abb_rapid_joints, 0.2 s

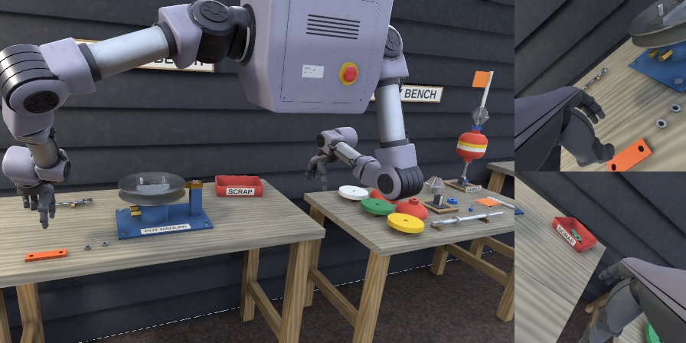R joints -27 6 129 3 -65 4, 330 -290 143, 0 0 -100, 100 0 0, 96, tips 15 -12 123, 26 105 124, 5 106 125, -16 106 122, -40 102 103. L joints -45 69 94 54 -10 15, 308 598 104, 0 0 -100, -100 2 0, 45, tips 15 -17 124, 23 -77 126, 5 -77 125, -11 -40 66, -27 -38 60. Torso joints 578. Base. Camera -738 432 580, 87 -39 -31, -38 -92 8
T_ROB_R: MoveAbsJ [-26.6,6.4,128.6,3.2,-65.0,4.4], vmax, fine, tool0;
T_ROB_R: g_MoveTo 96.0;
T_ROB_R: Set_thumb [15.0,-12.1,123.1];
T_ROB_R: Set_index [25.9,105.4,124.4];
T_ROB_R: Set_middle [5.0,106.3,125.3];
T_ROB_R: Set_ring [-16.1,106.2,121.7];
T_ROB_R: Set_little [-39.7,102.0,103.2];
T_ROB_L: MoveAbsJ [-45.0,69.1,93.5,53.8,-9.8,14.5], vmax, fine, tool0;
T_ROB_L: g_MoveTo 45.0;
T_ROB_L: Set_thumb [15.2,-16.8,123.9];
T_ROB_L: Set_index [23.2,-76.8,125.6];
T_ROB_L: Set_middle [5.0,-76.9,125.0];
T_ROB_L: Set_ring [-11.3,-40.2,66.2];
T_ROB_L: Set_little [-27.0,-37.6,59.7];
Set_torso [578.2];
Set_base [0.0,0.0,0.0];

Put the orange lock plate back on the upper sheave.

T_ROB_R: MoveAbsJ [-26.5,6.4,128.6,3.2,-65.0,4.4], vmax, fine, tool0;
T_ROB_L: MoveAbsJ [-39.9,61.9,88.9,68.7,-13.0,-8.0], vmax, fine, tool0;
T_ROB_L: g_MoveTo 45.2;
T_ROB_L: Set_thumb [15.2,-15.9,124.1];
T_ROB_L: Set_index [23.3,-77.0,125.6];
T_ROB_L: Set_middle [5.0,-76.7,125.3];
T_ROB_L: Set_ring [-11.3,-40.2,66.5];
T_ROB_L: Set_little [-27.0,-37.6,60.0];
